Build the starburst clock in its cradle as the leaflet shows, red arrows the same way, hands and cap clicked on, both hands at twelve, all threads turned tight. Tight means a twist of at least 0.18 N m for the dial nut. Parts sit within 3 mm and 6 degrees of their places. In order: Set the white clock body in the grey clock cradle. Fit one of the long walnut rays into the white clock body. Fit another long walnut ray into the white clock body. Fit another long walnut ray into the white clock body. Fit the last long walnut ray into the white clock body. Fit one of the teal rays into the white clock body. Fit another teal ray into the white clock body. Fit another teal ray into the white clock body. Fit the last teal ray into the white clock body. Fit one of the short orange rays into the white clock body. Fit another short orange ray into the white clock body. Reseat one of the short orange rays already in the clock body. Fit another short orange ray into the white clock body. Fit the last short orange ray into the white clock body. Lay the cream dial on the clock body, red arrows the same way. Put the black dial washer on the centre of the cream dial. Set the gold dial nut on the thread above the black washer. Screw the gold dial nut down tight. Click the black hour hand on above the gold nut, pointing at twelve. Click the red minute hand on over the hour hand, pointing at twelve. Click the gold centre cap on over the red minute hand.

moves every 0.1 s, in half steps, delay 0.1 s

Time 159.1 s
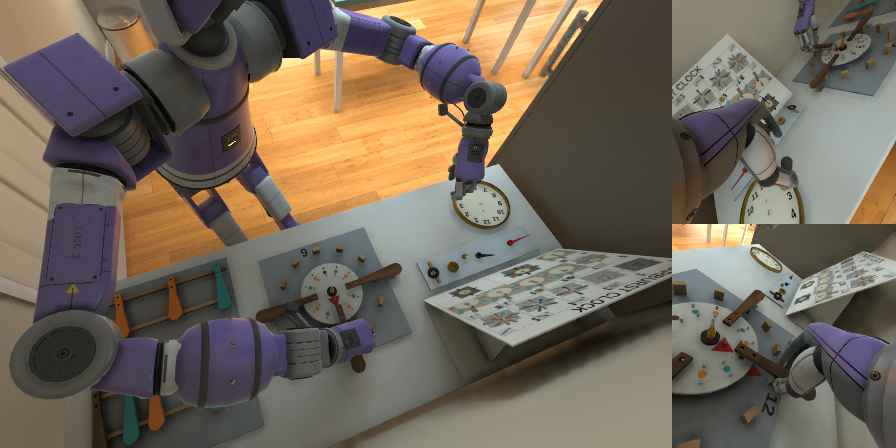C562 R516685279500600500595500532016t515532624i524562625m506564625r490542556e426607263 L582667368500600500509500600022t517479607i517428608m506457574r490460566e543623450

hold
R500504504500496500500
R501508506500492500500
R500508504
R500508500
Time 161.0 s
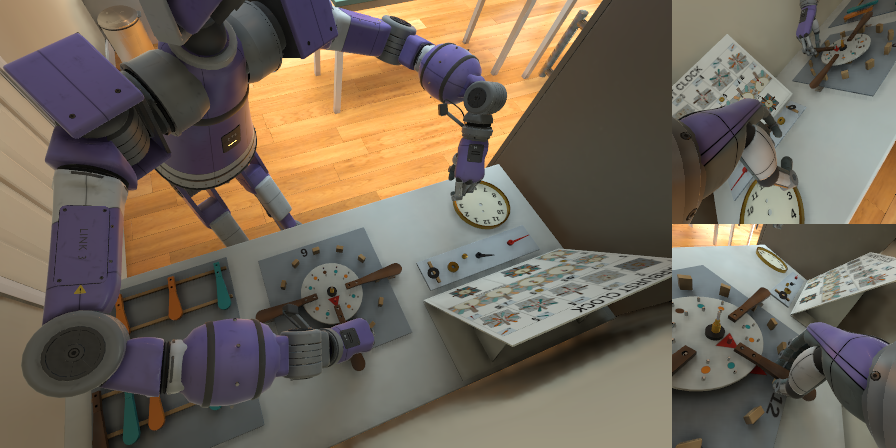C562 R516688279500600500594500535020t515529624i524564625m506565625r490542556e427609264 L582667368500600500509500600022t517479607i517428608m506457574r490460566e543623450

Rt500497500i500503500m500503500
Rt500495500i500505500m500504500r500499504
Rm500502500r500498506
Rr500498506
Rr500499506
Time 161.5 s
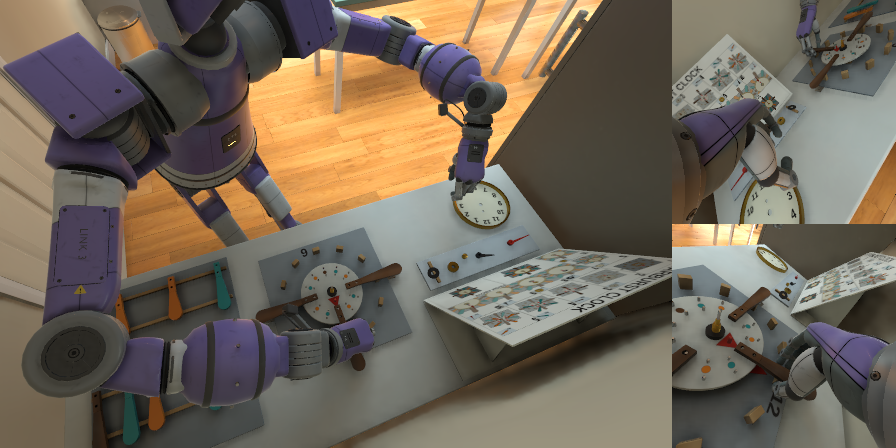C562 R516688279500600500594500535029t515525624i524569625m506569625r490541560e427609264 L582667368500600500509500600022t517479607i517428608m506457574r490460566e543623450

R495488498
R486468496r500500503
R462462489
R424478478r500500501
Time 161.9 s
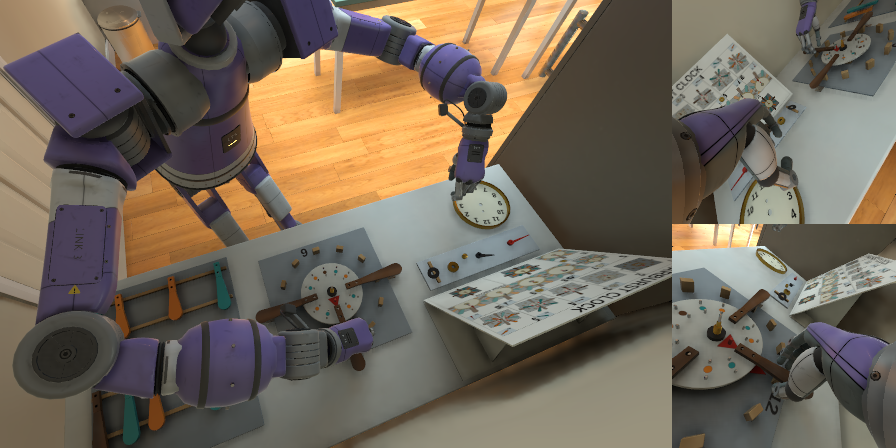C562 R514684279500600500594500535030t515525624i524569625m506569625r490540565e422606263 L582667368500600500509500600022t517479607i517428608m506457574r490460566e543623450

R396492468501498502500e403482503
R389500468e405482509
R388502466
R390502467
